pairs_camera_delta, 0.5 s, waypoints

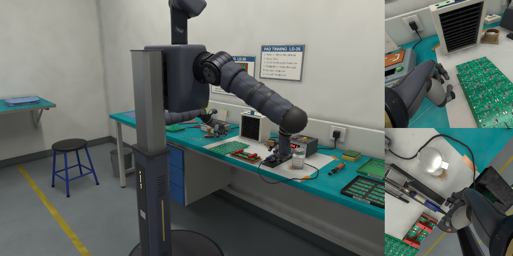R 397 127 1356, -50 46 73, 45 86 -23, 30, tips 15 24 124, 24 69 125, 6 69 125, -10 40 66, -21 39 60. L 195 63 1761, 30 95 -5, -72 20 -66, 6, tips 17 -32 106, 18 -62 108, 7 -43 74, -10 -40 67, -21 -39 59. Base. Camera 579, -1 -96 -28

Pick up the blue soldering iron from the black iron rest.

R: position x=-4 y=+12 z=+8 rotation rx=+0.1 ry=-0.3 rz=+0.3 grip=+1 thumb thumb_x=+0 thumb_y=+0 thumb_z=+0 index index_x=+0 index_y=+1 index_z=+0 middle middle_x=+0 middle_y=+1 middle_z=+0 ring ring_x=+0 ring_y=+0 ring_z=+0 little little_x=+0 little_y=+0 little_z=+0 | L: position x=+6 y=+12 z=-5 rotation rx=-0.1 ry=-0.2 rz=+0.3 grip=-1 thumb thumb_x=+0 thumb_y=+0 thumb_z=+0 index index_x=+0 index_y=+0 index_z=+0 middle middle_x=+0 middle_y=+0 middle_z=+1 ring ring_x=+0 ring_y=+0 ring_z=+0 little little_x=+0 little_y=+0 little_z=+0 | base forward=+0 left=+0 turn_left=+0.1
